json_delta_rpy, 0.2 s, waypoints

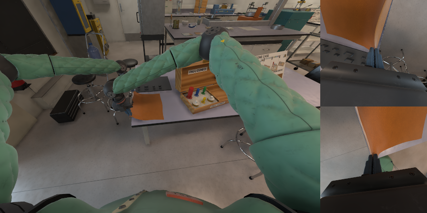R 597 204 72, 3 -22 -97, 9 -97 23, 2. L 852 229 73, 4 -22 -97, -9 97 -23, 2. Base. Head 0 46. Camera 145 6 617, 69 0 -72, 0 -100 0

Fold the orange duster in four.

{"right": {"position": {"x": 10.0, "y": -30.0, "z": 20.0}, "rotation": {"roll": 9.8, "pitch": 1.4, "yaw": 0.1}, "grip": 0.01}, "left": {"position": {"x": 10.0, "y": -30.0, "z": 20.0}, "rotation": {"roll": 9.9, "pitch": 1.5, "yaw": 0.1}, "grip": 0.00}, "base": {"forward": -0.4, "left": 0.8, "turn_left": 0.0}, "head": {"pan": -0.8, "tilt": 0.0}}
